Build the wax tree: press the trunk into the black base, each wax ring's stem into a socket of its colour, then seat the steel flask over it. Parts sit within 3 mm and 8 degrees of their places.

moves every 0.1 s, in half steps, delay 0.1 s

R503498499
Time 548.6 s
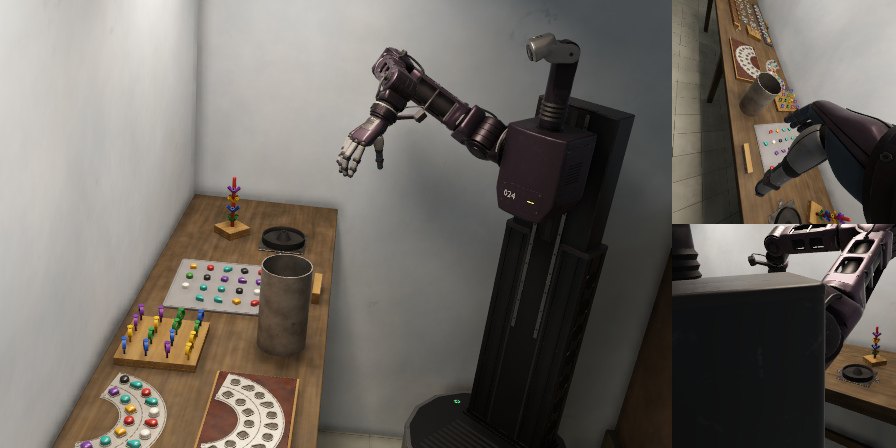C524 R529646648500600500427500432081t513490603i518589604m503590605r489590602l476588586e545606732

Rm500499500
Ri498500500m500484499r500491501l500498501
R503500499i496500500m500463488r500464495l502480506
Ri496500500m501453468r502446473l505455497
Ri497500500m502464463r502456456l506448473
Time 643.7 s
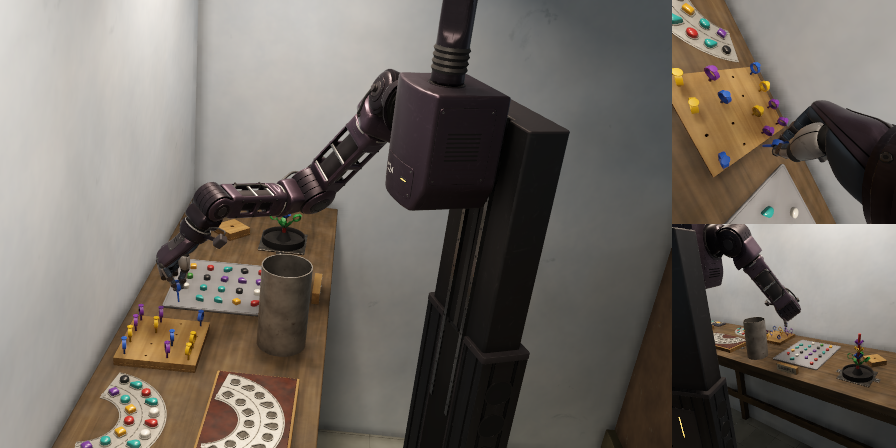C524 R436702600515598515407519469000t512534605i514544606m506536558r492534551l482534546e500656650

R523510626500524479500e499426607
R524506624499524481500e511432591
R528504626499524481500
R530500622498524483500
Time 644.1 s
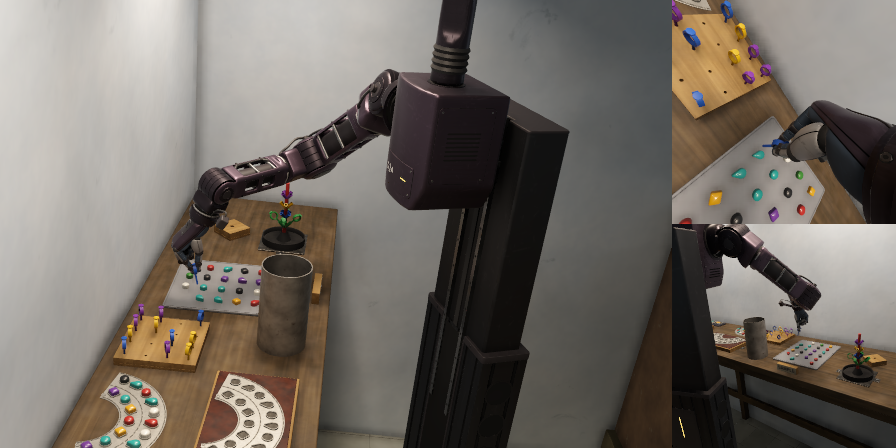C524 R441704624530595511406531484000t512534605i514544606m506536558r492534551l482534546e502644668

R530498625500524484500
R530494625499524486500
R531490623501524487500t501508497i500495498
R534484623501526487500
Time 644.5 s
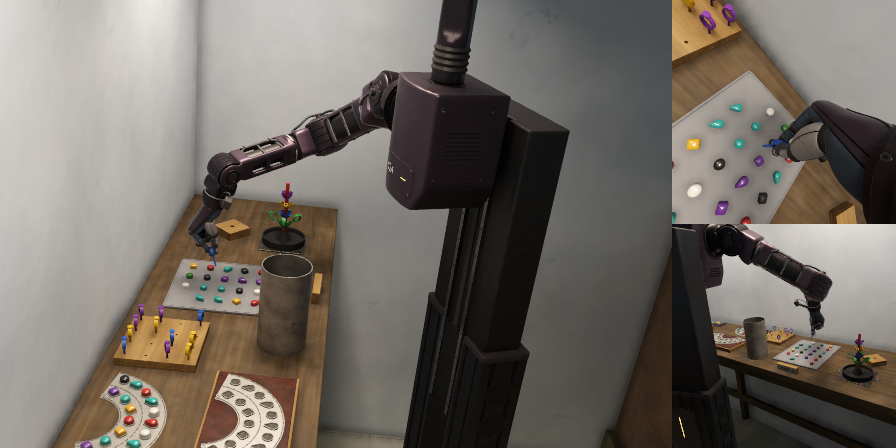C524 R447703648540591505409541498000t512534605i514544606m506536558r492534551l482534546e508633680

R535480621500526488500
R537478622501524489500
R537476622500524491500
R538474620501524489500
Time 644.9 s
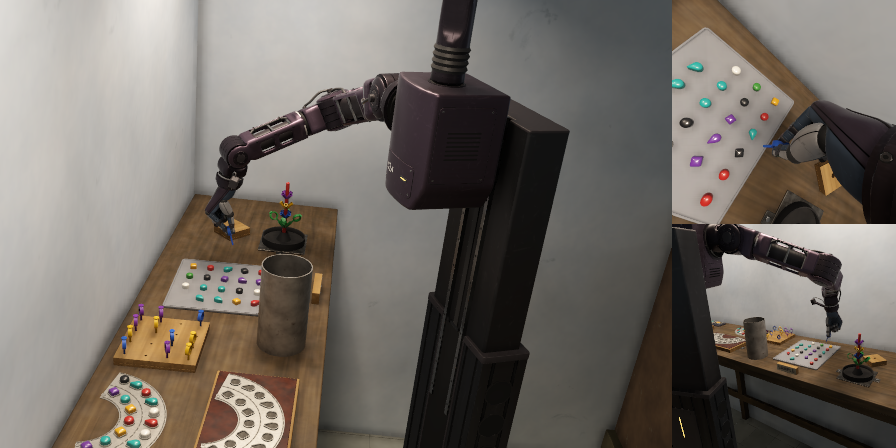C524 R454700671547588497413547513000t512533605i514543605m506536558r492534551l482534546e512618688

R539474618500526488500
R541474619499526486500
R541474615500526484500
R539474614500528479500
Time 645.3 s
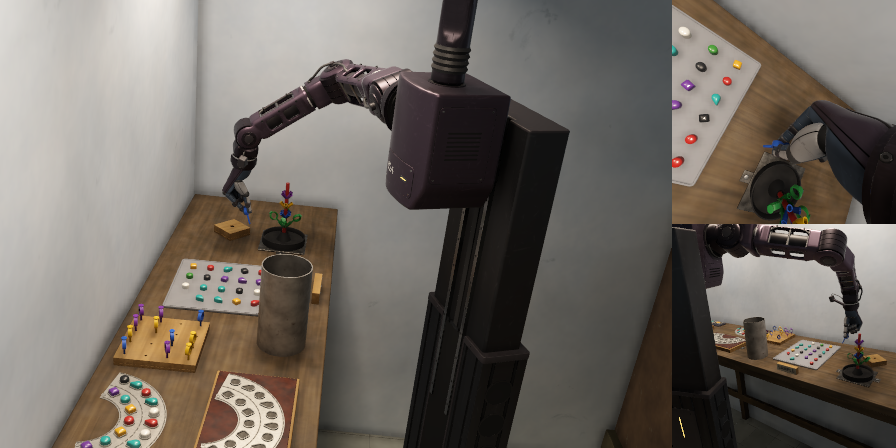C524 R461695691552585489419553525000t512533605i514543605m506536558r492534551l482534546e512607691

R543476611500528475500
R547484600497528473500
R551492584495526472500
R544508543497518477500
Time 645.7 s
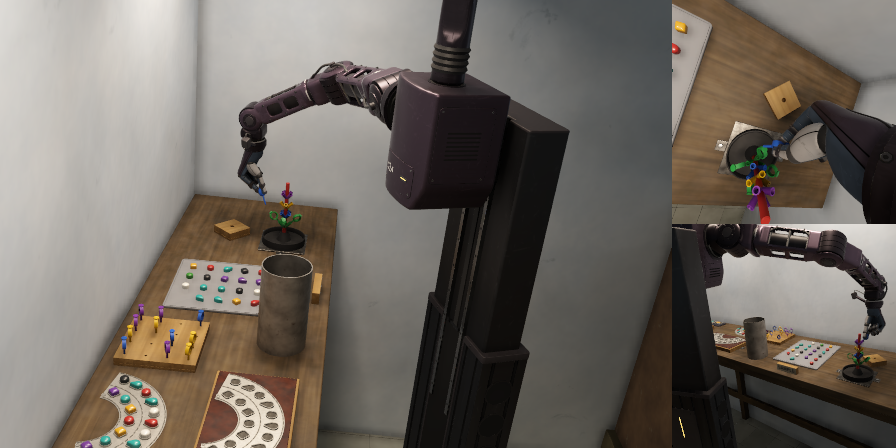C524 R470690715562575477435565539000t512533605i514543605m506536558r492534551l482534546e511614689

R535520508499510486500
R522520489
hold
hold
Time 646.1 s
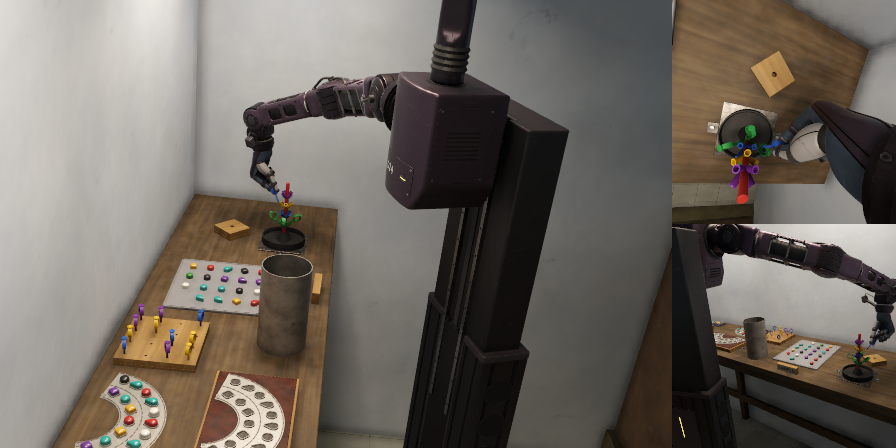C524 R475693719566570471443571542000t512533605i514543605m506536558r492534551l482534546e511618688

hold
hold
hold
R501498494
R501498494
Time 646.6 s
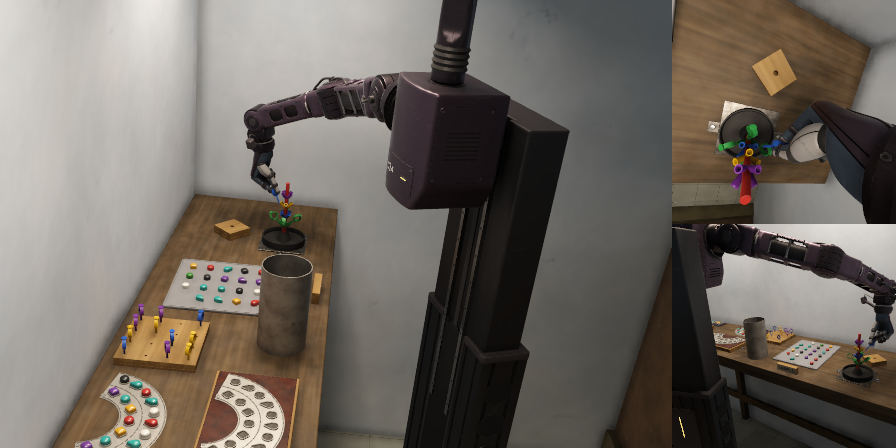C524 R475693718566570472443571542000t512533605i514543605m506536558r492534551l482534546e511618688

R501498494
hold
hold
hold
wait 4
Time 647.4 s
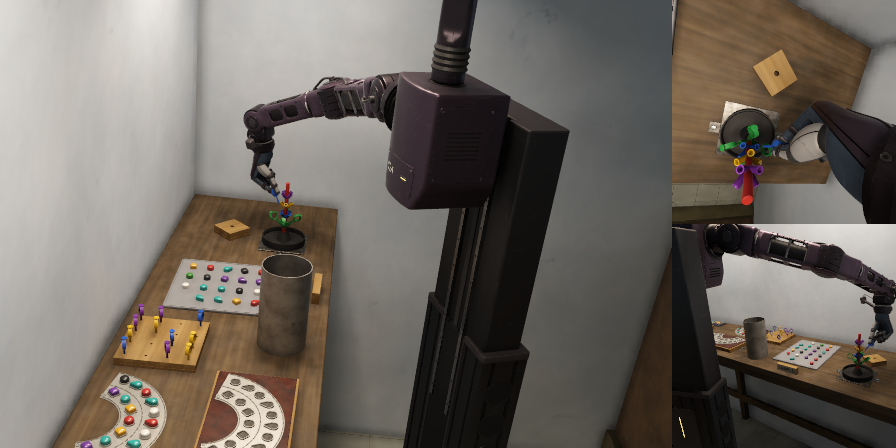C524 R475693718566570472443571542000t512533605i514543605m506536558r492534551l482534546e511618688

R506502490498500499500
R509506484498500496500
R511510485
R510512490
R509512496
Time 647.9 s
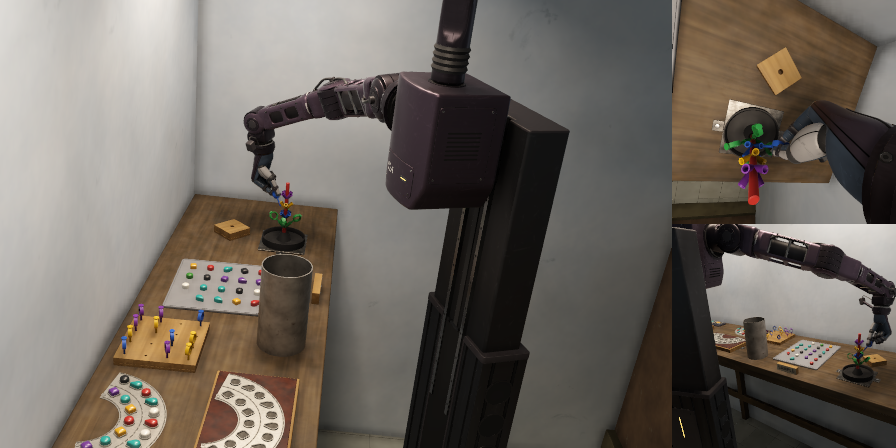C524 R476695716567568471445572542000t512533605i514543605m506536558r492534551l482534546e511618688

R509512496
R507508495
R508506491
R505502491
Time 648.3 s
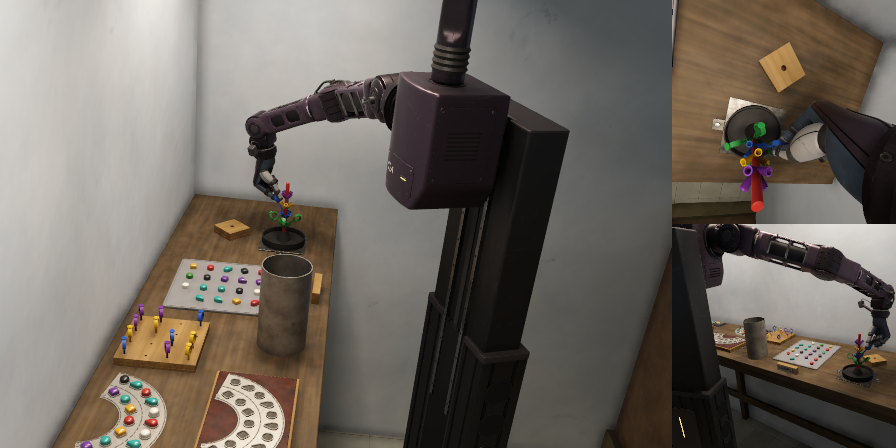C524 R478697716567568471445572541000t512533605i514543605m506536558r492534551l482534546e512619688

hold
hold
hold
hold
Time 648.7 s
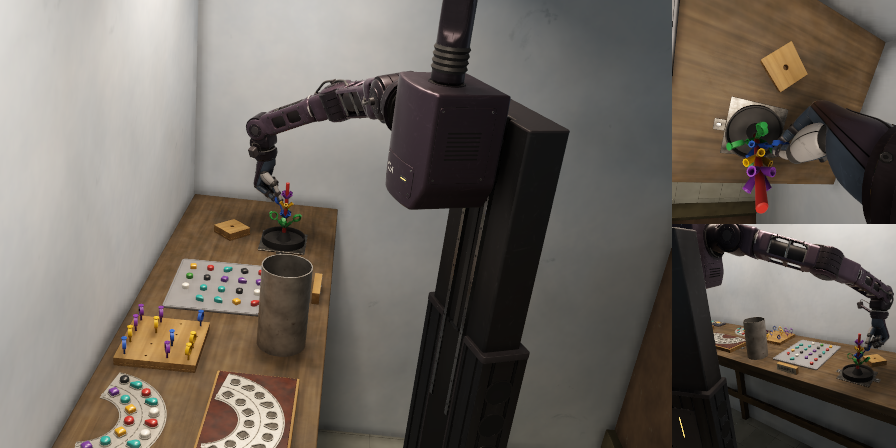C524 R478698715567568471445572542000t512534605i514543605m506536558r492534551l482534546e513619688

hold
hold
hold
R503496499
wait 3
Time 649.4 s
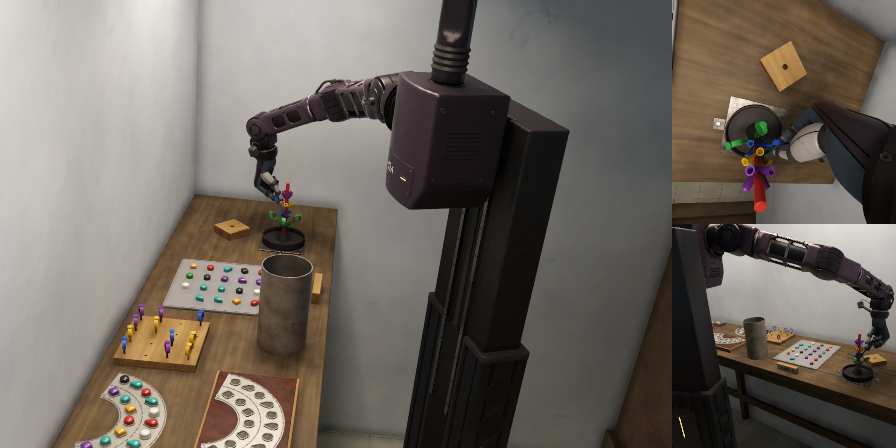C524 R478698715567568471445572541000t512534605i514543605m506536558r492534551l482534546e513619688

R505504491
R510510487
R510510487
hold
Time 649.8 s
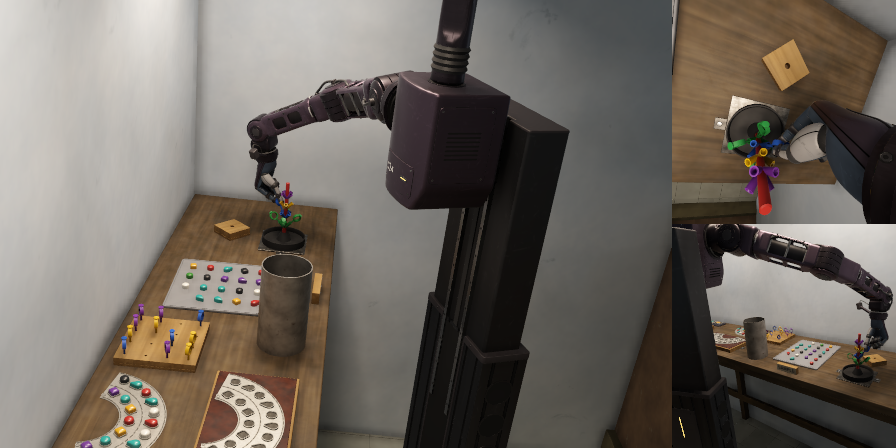C524 R479699714567568471445572542000t512534605i514543606m506536558r492534551l482534546e514619688

hold
hold
hold
Rt501505499i500498499
Rt500499500i500501500
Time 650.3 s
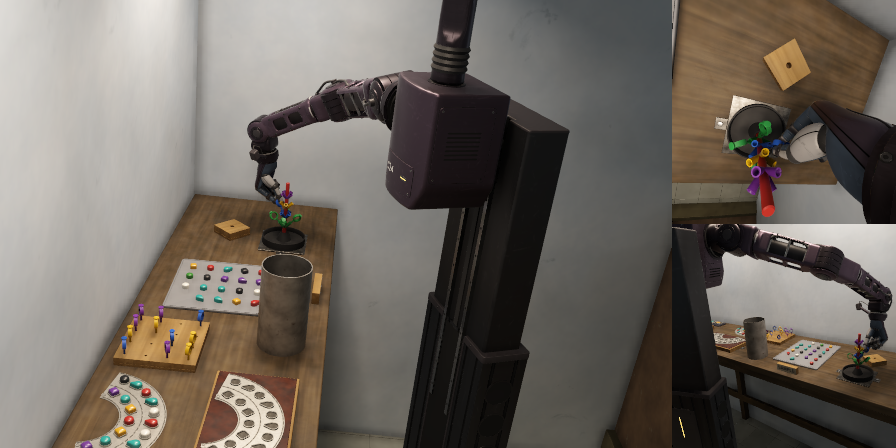C524 R479699714567568471445572542000t512534605i514543605m506536558r492534551l482534546e514619688

Rt500498500i500502501
Rt500496500i499505501
Rt500492499i498511500m500500501r500500501l500500501
Rt500494499i498512499m500500503r500500502
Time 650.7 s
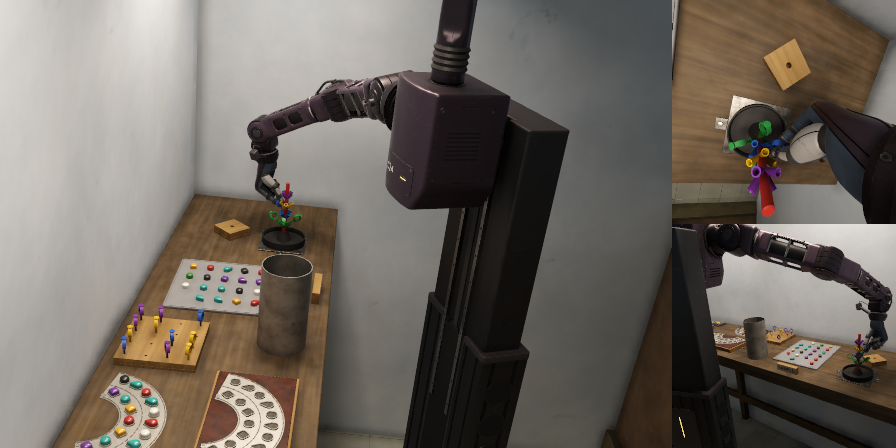C524 R479699714567568471445572542000t512531605i514544606m506536558r492534551l482534546e514619688

Rt501497499i499511498
Ri500505499r500500502l500500501
R496490502t501498501i500499501m499500502r500500502l500500501
R485476510i500497501l500500501
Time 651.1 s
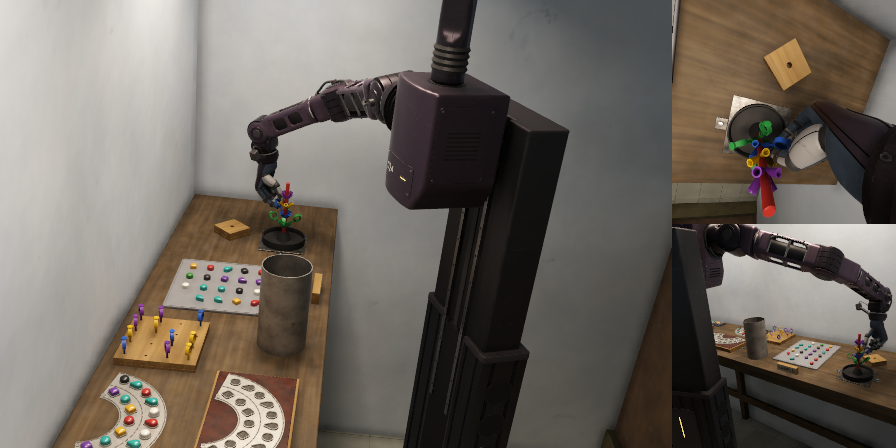C524 R479699714567568471445572541006t512528604i513556604m506536561r492534553l482534547e514619688

R468462507499498502500t500498501l500500501
R455454495499496502500t499500500i500498500r500500501l501499502e469490489
R451462465498494503500t500501500e479478497
R457480430499492506500
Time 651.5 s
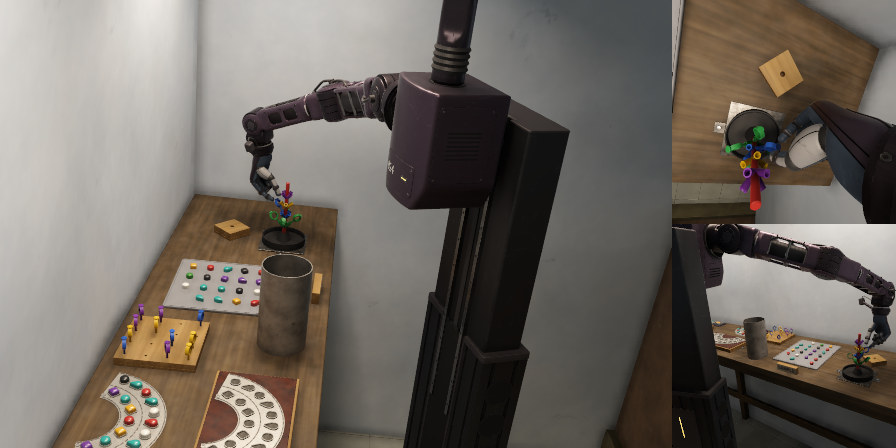C524 R473693715567569471443572540007t512526605i513553605m505536562r492534555l482533549e509617687

R466500398496490507500
R472510383497492505500
R471512380499492506500
R470514378502492505500
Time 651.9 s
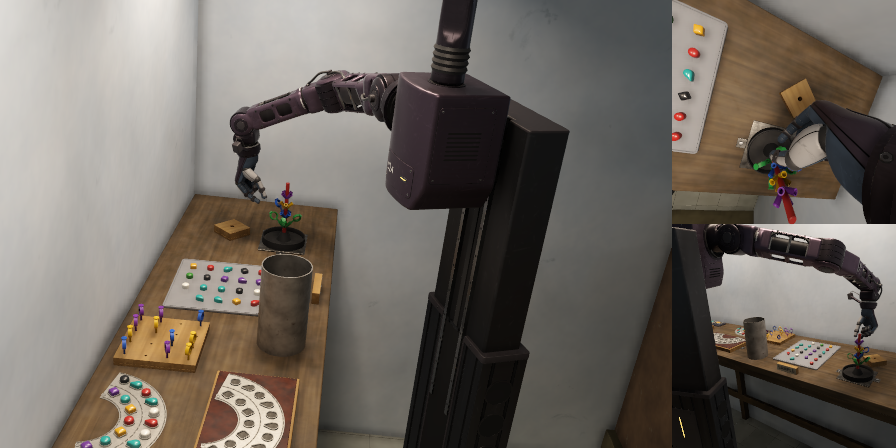C524 R466693697566571474439570536005t513527605i513553605m505536562r492534555l482533550e510614688

R470514375503494506500
R471514373506494506500e480534482
R473514372508494507500e473528478
R476510372508492509500e464522475
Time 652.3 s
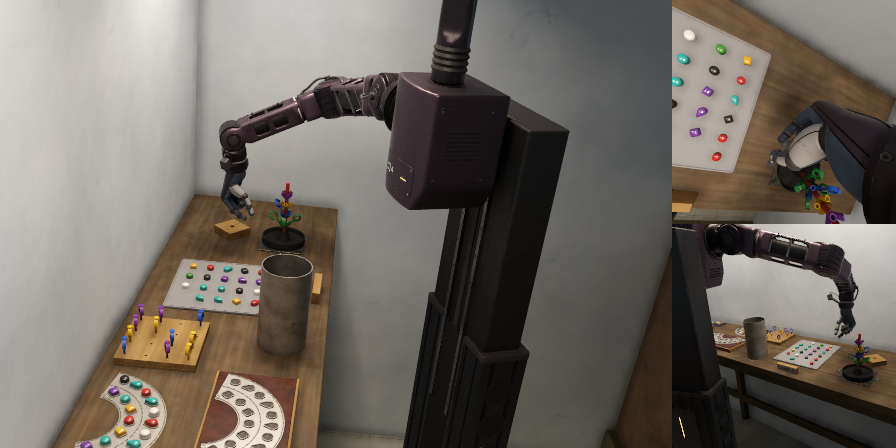C524 R460696674564574480434567535005t513527605i513553605m505536562r492534555l482533550e507619685

R478508368509492512500e461522471
R481506370510490515500e459522467
R483504371511490518500e454520463
R487502369512488520500e449522455
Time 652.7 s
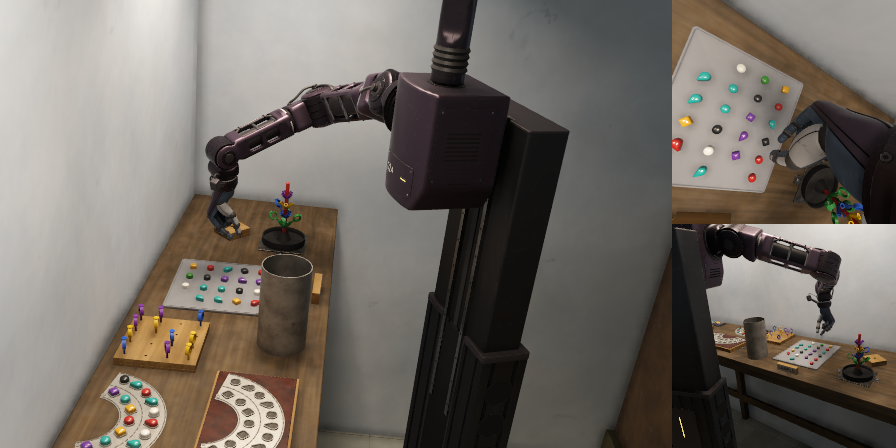C524 R455698650559580489427559535005t513527605i513553605m505536562r492534555l482533550e499623679

R487502369513486521500e446520449
R490500368514484524500e437516437
R491500366513484526500e423498424
R493498365513484526500e411478410
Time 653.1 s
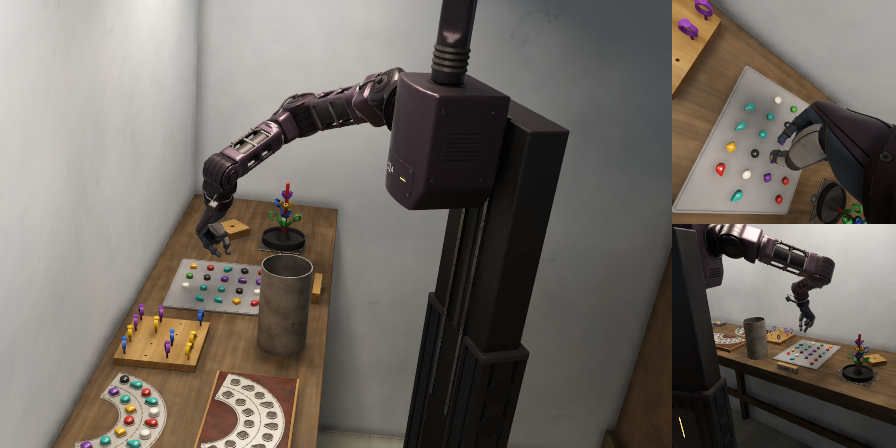C524 R452698629549587500418546533005t513527605i513553605m505536562r492534555l482533550e490626671

R492498367515484527500e404462393
R493498370515484527500e407456372
R492510383514484524500e425466364
R494530400512486520500e449484370
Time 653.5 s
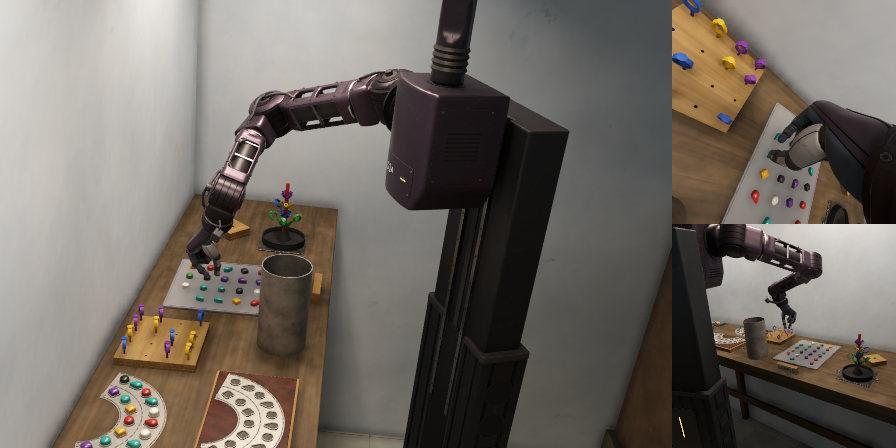C524 R449698601530594515407526526005t513527605i513553605m505536562r492534555l482533550e469619645

R497544432508490514500e473502397
R501546466e487506433
R501534489501498503500e495502465
R503518499
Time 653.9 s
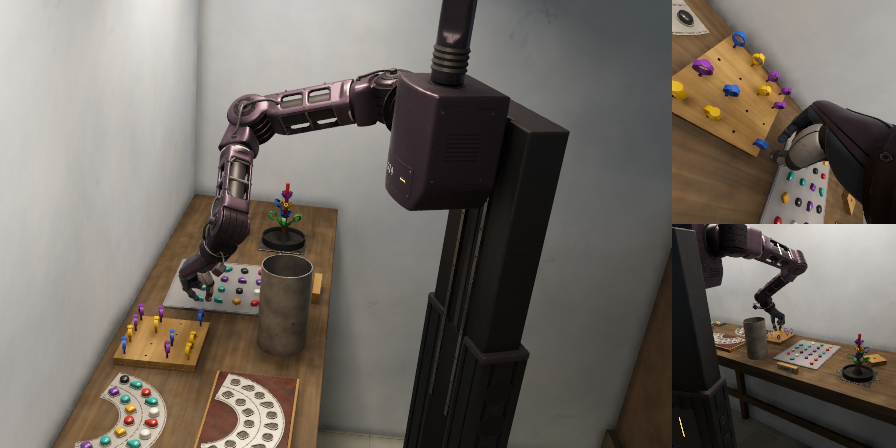C524 R448705589522595521404517522005t513527605i513553605m505536562r492534555l482533550e465620631

hold
hold
hold
hold
hold
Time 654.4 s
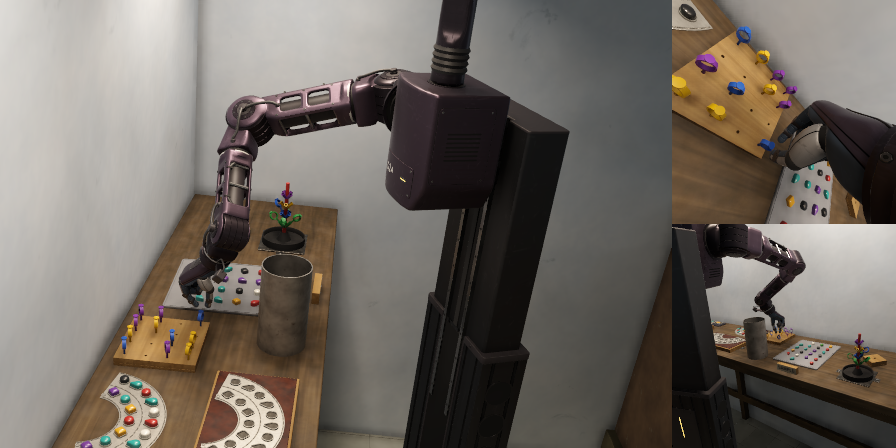C524 R448708589521595521404517521005t513527605i513553605m505536562r492534555l482533550e465620629

R502500501
hold
R502500501
hold
R503500499
hold
R503502499t500495500i500504500
R501514498
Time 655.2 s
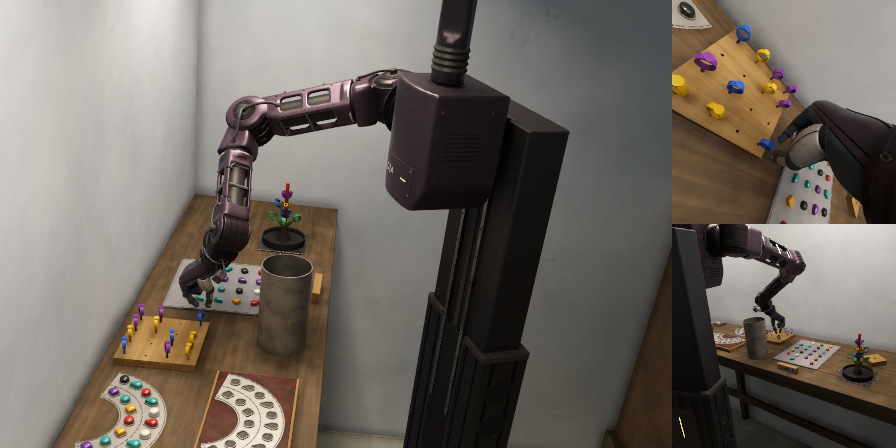C524 R448708590521595521404517521005t513527605i513553605m505536562r492534555l482533550e465620629

R501528498
R499536497
R499534497
R501522498
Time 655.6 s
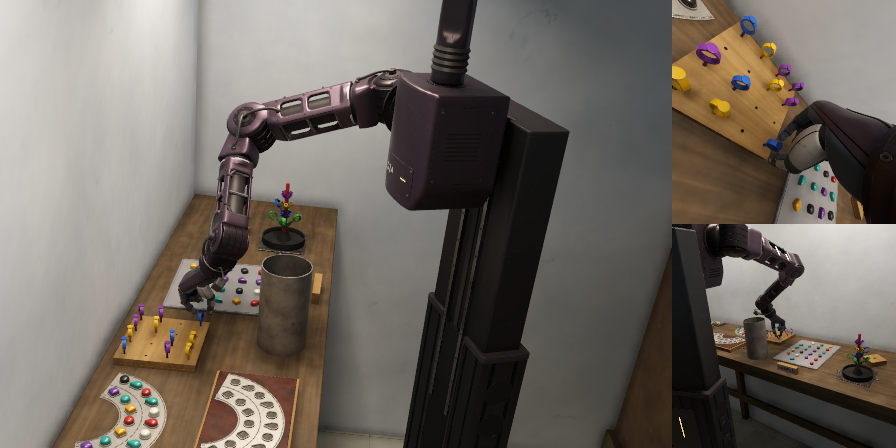C524 R448714590522595521404517521012t513522605i513556605m505536562r492534555l482533550e466624627

R503510499
hold
hold
Rt500506500i500495500
hold
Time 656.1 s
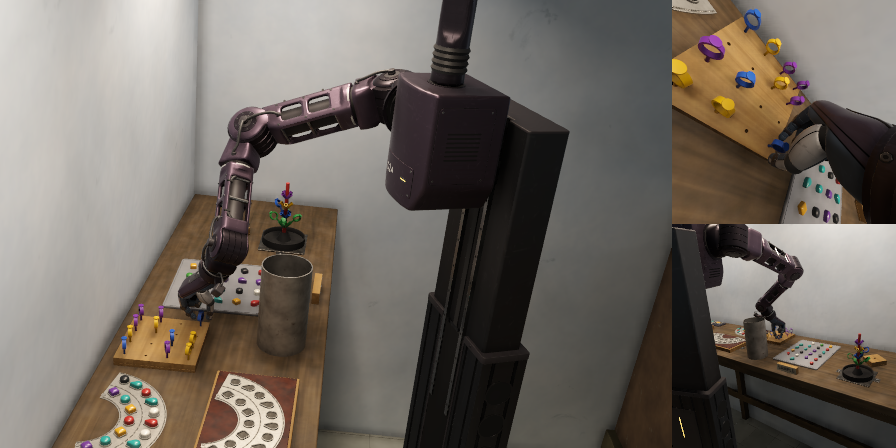C524 R448715590521595521404517521012t513522605i513556605m505536562r492534555l482533550e467625627

Rt500506500i500495500
Rt500505500i500494500
Rt500505500i500494500
Rt500505500i501494500
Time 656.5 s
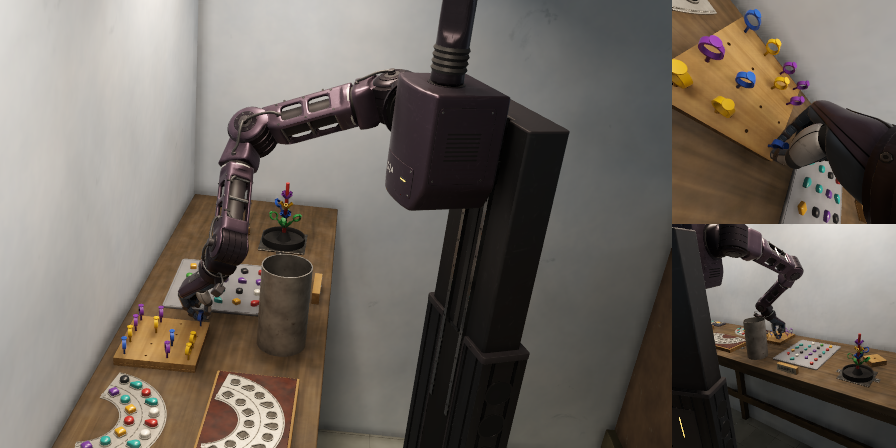C524 R448715590521595521404517521001t513529605i513549606m505536562r492534555l482533550e467625627

Rt500505500i501494500
Rt500505500i501495499
R501496498t500505498i501494498
R501486498t501506497m501500498r500500498l500500498
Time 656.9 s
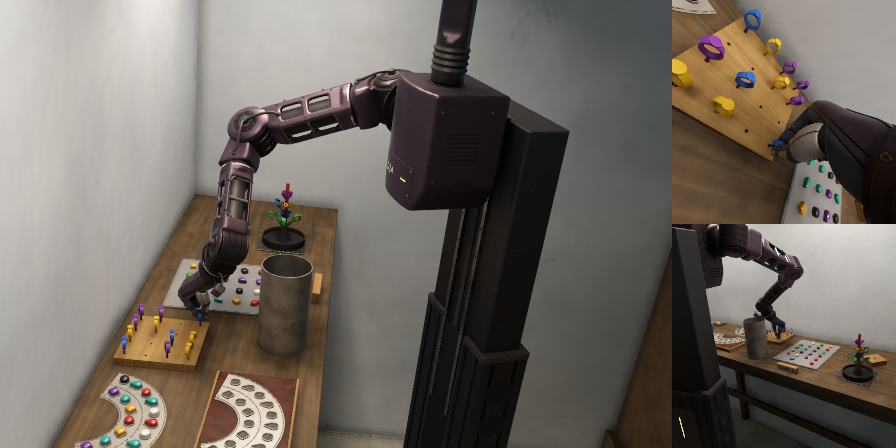C524 R448715590521595521404517521000t512532605i514543605m505536562r492534555l482533550e467625627

R501474498t501507498i500497499m501500497
R503460499t501507498r500500497l500500498e491472508
R504452498m500500498l500500498e490466510
R504454498e490466506
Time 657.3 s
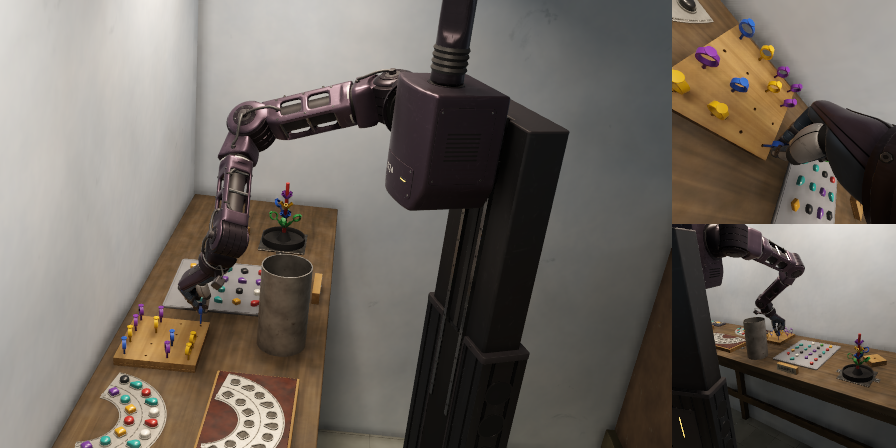C524 R448710590521596521404517521000t512532605i514542605m506536559r492534553l482533548e466622628

R503464499m500500498r500501498e492472502
R502478501e495480502
hold
hold
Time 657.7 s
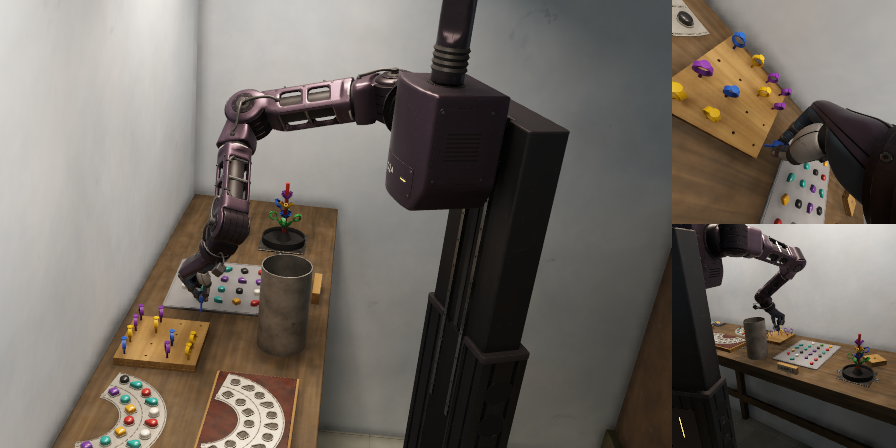C524 R448704590521595521404517521000t512532605i514542605m506537557r492535551l482533547e464616630

Ri500498499
hold
R502490501
R498472508501502498500e495474509
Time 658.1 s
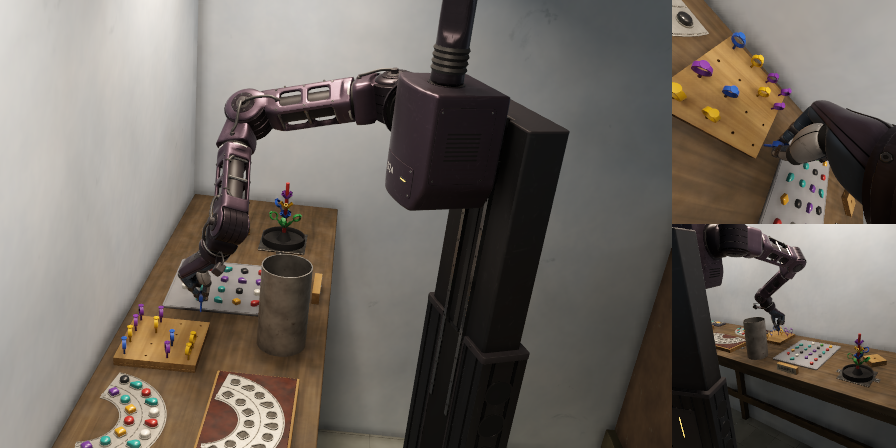C524 R448704590521595521404517521000t512532605i514542605m506536557r492535551l482533547e464616629

R489460531505502491500e493454517
R480462564510504483500e496448532
R474474598516504475500e503456552
R476488615517502473500
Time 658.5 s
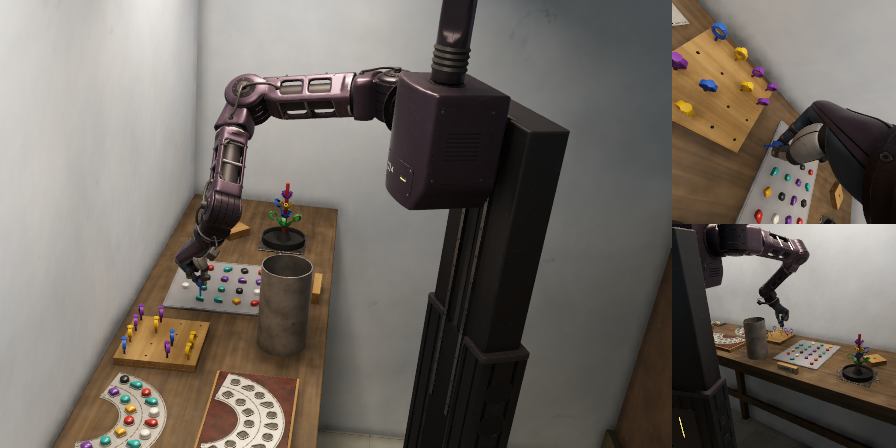C524 R445697601531592525406525525000t512532605i514542605m506536557r492535551l482533547e464607636

R483496624517498473500
R492504624517494473500
R504510624518490476500
R514514622517486478500
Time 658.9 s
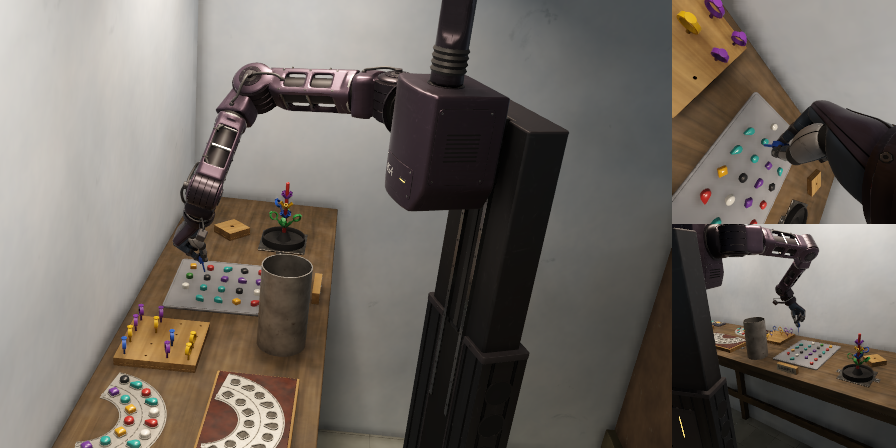C524 R443698625545582536411538525000t512532605i514542605m506536557r492535551l482533547e467606647

R522514623516484479500
R528512621514484480500
R534506618513484482500e546508574
R542498618513482482500
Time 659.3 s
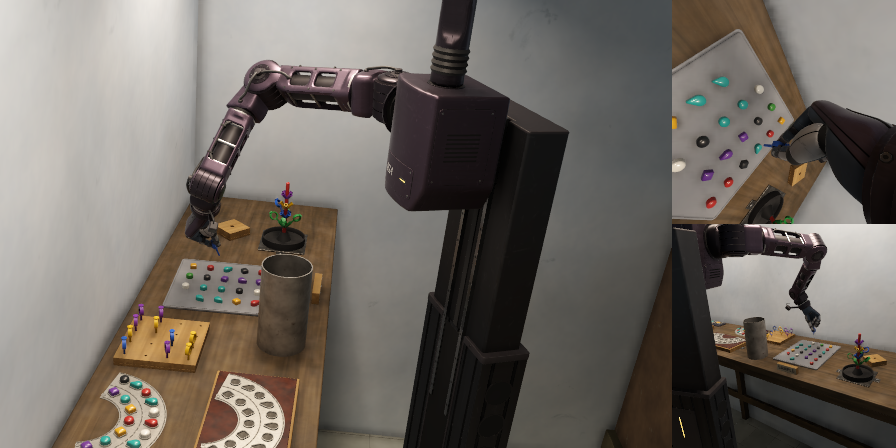C524 R448700648551571548415548520000t512532605i514542605m506536557r492535551l482533547e473606660

R546490613510482483500e559500579
R551484609510484483500e560496573
R552480603508486482500e565492571
R551476600507486483500e570492567
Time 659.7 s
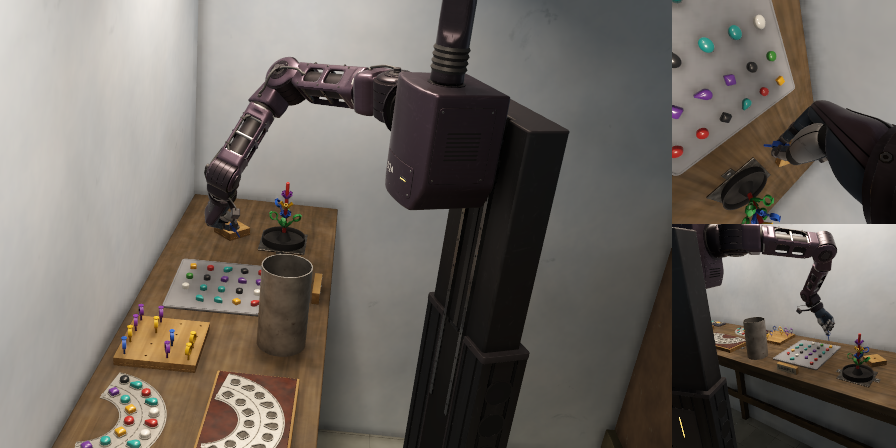C524 R456697668553563557418556515000t512532605i514542605m506536557r492535551l482533547e482606671

R553474597505486482500
R554472595507486483500
R555476591507486483500
R553486585506488485500
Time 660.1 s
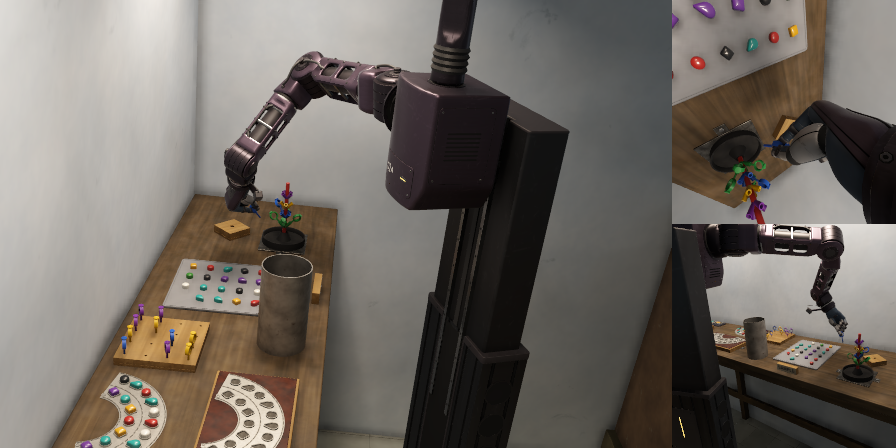C524 R467692689554554565425565509000t512532605i514542605m506536557r492535551l482533547e499604685

R545500571504492489500
R534514549
R520516525501498498500
R511510509
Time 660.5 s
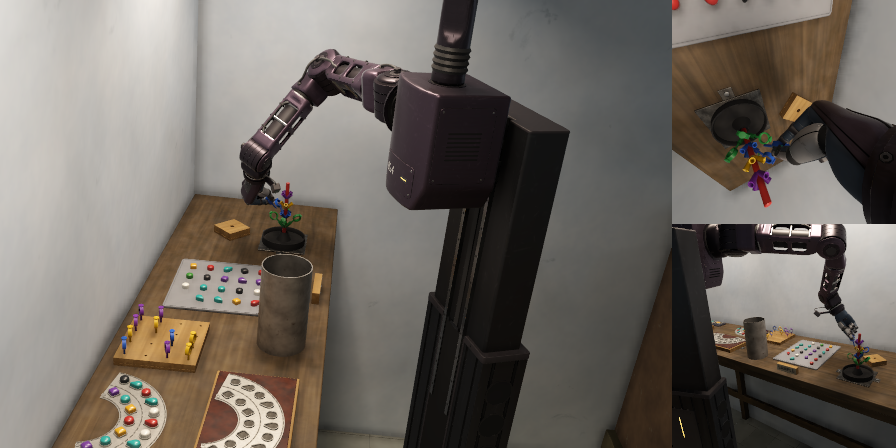C524 R474693699554550568428569507000t512532605i514542605m506536557r492535551l482533547e505603688

hold
hold
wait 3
R498500496
hold
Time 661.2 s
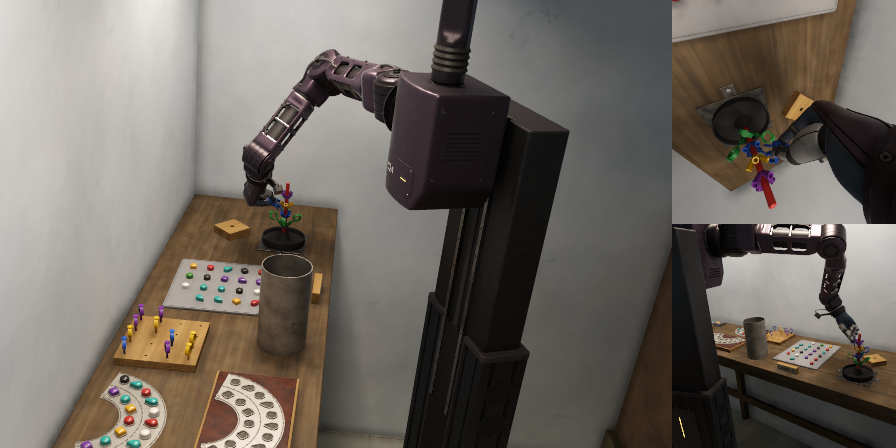C524 R475694700554550568428569507000t512532605i514542605m506536557r492535551l482533547e505603688

hold
hold
hold
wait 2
R507504499497502498500
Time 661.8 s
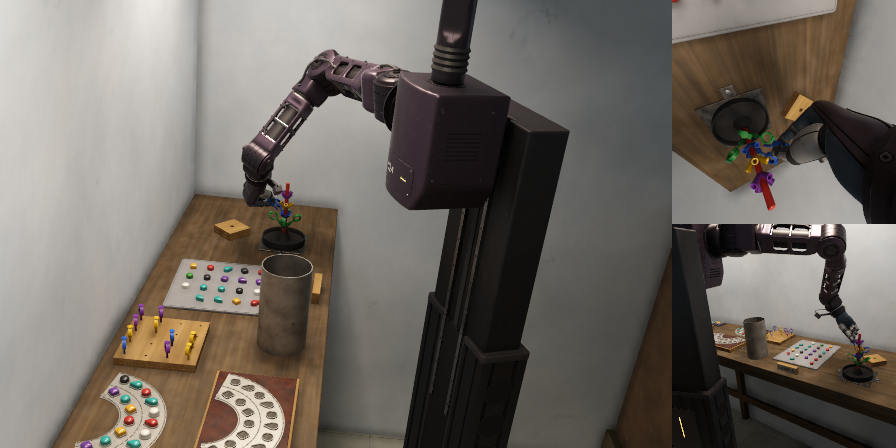C524 R474694700554550568428569507000t512532605i514542605m506536557r492535551l482533547e505603688

R515510502495504497500
R515512506
R509510508
R504508509
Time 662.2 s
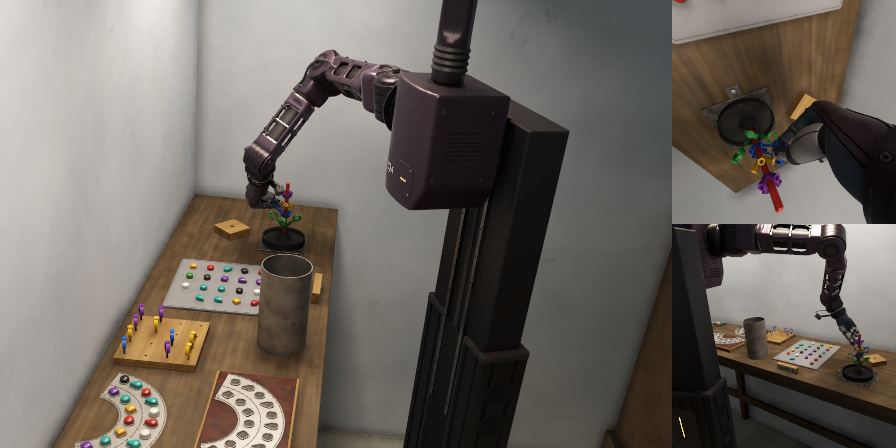C524 R476696701556551566429570507000t512532605i514542605m506536557r492535551l482533547e505603688

R501508510
R503508506
R505508503
hold
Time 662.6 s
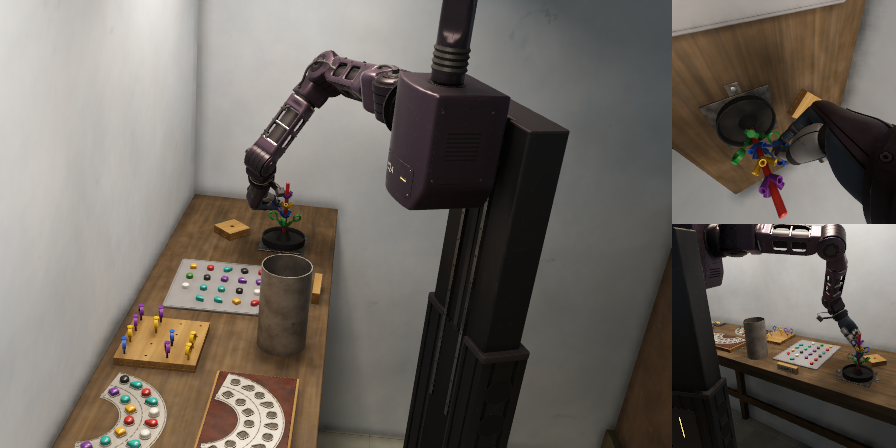C524 R477698702556551566429570507000t512532605i514542605m506536557r492535551l482533547e505604688

Rt502507498
hold
hold
hold
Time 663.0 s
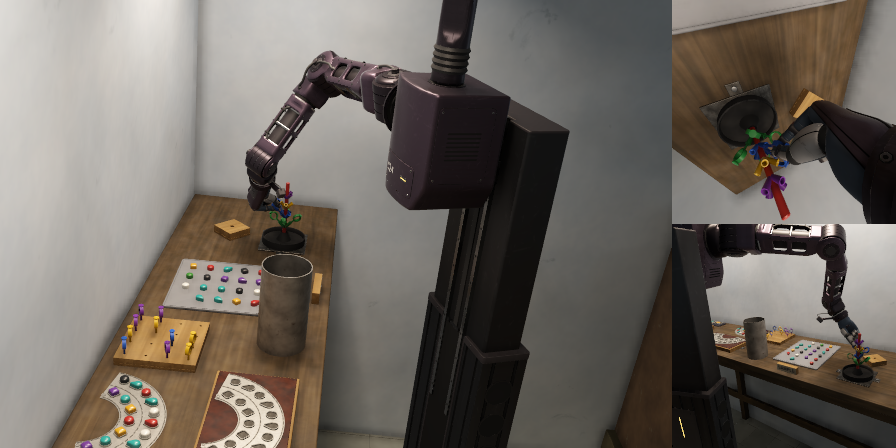C524 R477698703556551566429570507000t513533605i514542605m506536557r492535551l482533547e505604688

R506506501t501507498
R509512505
R509510505
hold
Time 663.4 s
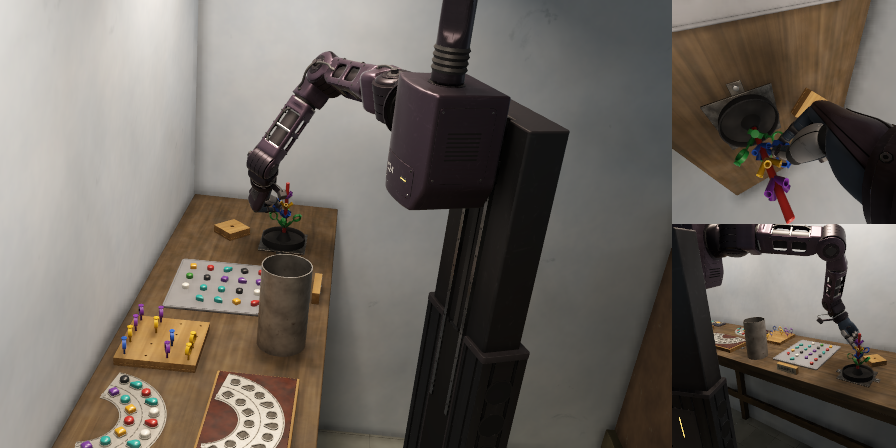C524 R478700704556551566429570507000t513533605i514543605m506536557r492535551l482533547e505604688

hold
hold
hold
hold
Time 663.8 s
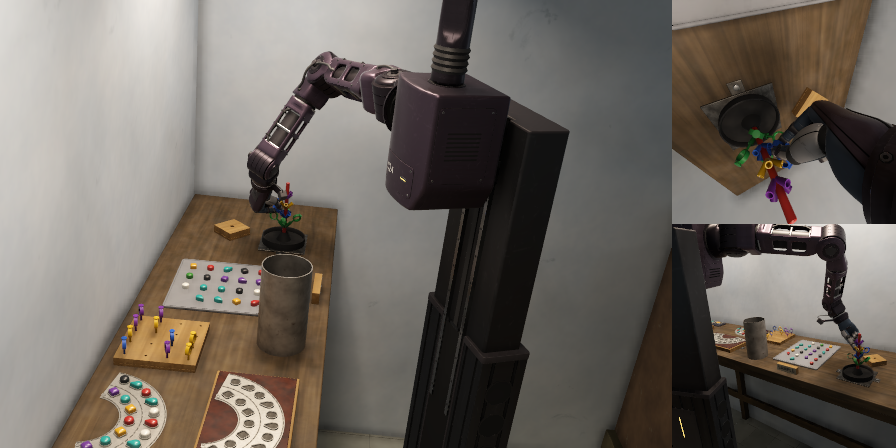C524 R478700704556551566429570507000t513533605i514543605m506536557r492535551l482533546e505604688

Rt501505498i500498499
Rt500502500i500499500
Rt500499500i500501500
Rt500497500i499504501
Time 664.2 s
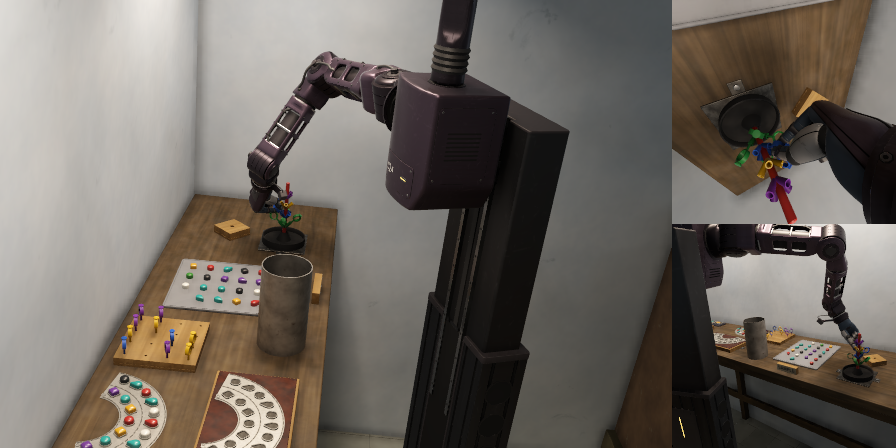C524 R478700704556551566429570507000t513532605i514542605m506536557r492535551l482533547e505604688

Rt500496500i499506501
Rt500493499i498515501m500500502r500500502l500500501
Rt500496500i498517500m500500504r500499503
Ri498516498l500500503
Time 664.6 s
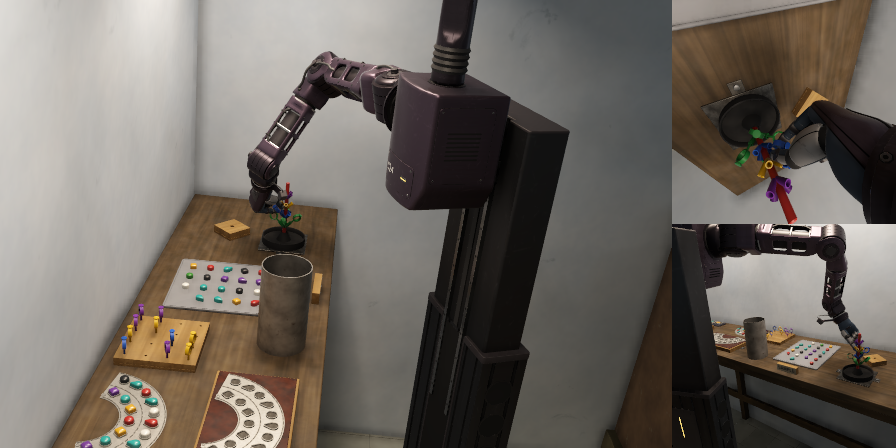C524 R478700703556551566429570507006t512526605i513552606m506536559r492535552l482533547e505604688

Rt500501500i500504499r500499502l500499502
Ri500496500m499500502r500500502l500500501
Rl500500501
Rm500500501
